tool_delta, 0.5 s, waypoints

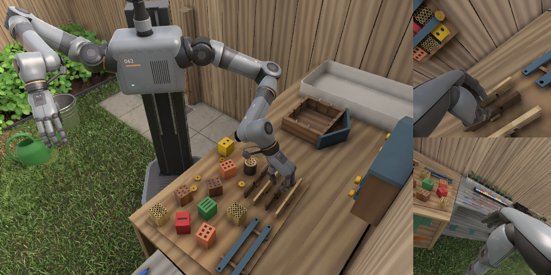R -518 623 727, 1 100 0, 37 -1 -93, 96, tips 17 -13 122, 29 106 123, 6 107 125, -18 107 121. L 214 857 654, 0 100 0, -78 0 62, 18, tips 17 -30 123, 25 -64 124, 6 -64 125, -13 -40 67. Base. Camera 946, -4 68 73, 100 5 0

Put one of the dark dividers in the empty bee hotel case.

R500500500t500500500 L491500545500500501499t500500500i500500500m500501499r500500500 B500500500
